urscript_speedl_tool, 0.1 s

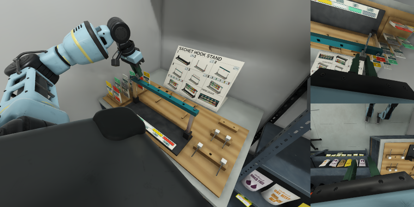R 349 241 -14, 0 100 0, -86 0 52, 32. L -83 291 556, 23 94 25, -73 0 69, 17. Base. Head 51 41. Camera 1389, 0 66 75, 100 0 0

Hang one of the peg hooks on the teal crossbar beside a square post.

speedl(in_tool([0.000, 0.000, 0.000, 0.00, 0.00, 0.00]), a=5) # right
rq_move(180) # right
speedl(in_tool([0.004, -0.014, 0.010, 0.00, 0.00, 0.00]), a=5) # left
rq_move(255) # left
set_base([0.000, 0.000, 0.00])
set_head([0.00, 0.00])
